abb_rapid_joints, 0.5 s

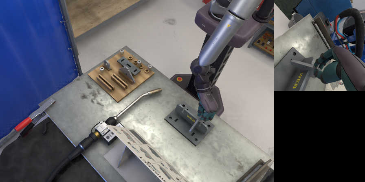R joints -36 51 -20 107 -74 -41 15, 501 249 131, 31 -1 -95, 2 100 0, 4, tips 15 36 124, 24 54 126, 6 55 125, -10 40 63, -21 39 57. Torso joints 804. Base. Camera 1092 375 1072, -42 -37 -83, -70 71 3
MoveAbsJ [-35.8,50.8,-20.2,106.7,-74.1,-41.1,15.3], vmax, fine, tool0;
g_MoveTo 3.6;
Set_thumb [15.4,36.2,124.0];
Set_index [24.4,54.2,125.7];
Set_middle [6.4,55.2,124.6];
Set_ring [-9.6,40.4,63.2];
Set_little [-21.0,39.0,57.2];
Set_torso [804.5];
Set_base [0.0,0.0,0.0];

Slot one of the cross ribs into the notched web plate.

MoveAbsJ [-37.1,50.2,-19.5,106.5,-72.1,-39.3,16.1], vmax, fine, tool0;
g_MoveTo 0.0;
Set_thumb [16.0,47.9,119.8];
Set_index [22.2,46.4,122.6];
Set_middle [5.5,49.4,121.8];
Set_ring [-9.5,40.4,58.4];
Set_little [-20.5,39.9,52.6];
